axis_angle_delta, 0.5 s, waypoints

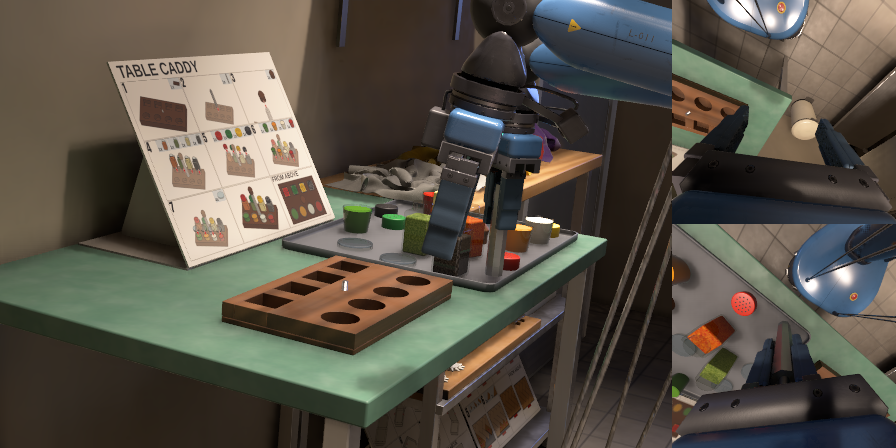R 293 -238 94, 1 0 -100, -65 76 0, 25. L 267 238 174, 17 3 -98, -12 99 0, 94. Base. Camera 46 1284 422, 30 -93 -23, -94 -32 8

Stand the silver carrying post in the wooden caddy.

right position: 1.5 7.4 5.5; rotation: -0.05 0.03 1.00 29.8; gripper: 1.5
left position: 0.0 0.0 0.0
base: 0.0 0.0 0.0
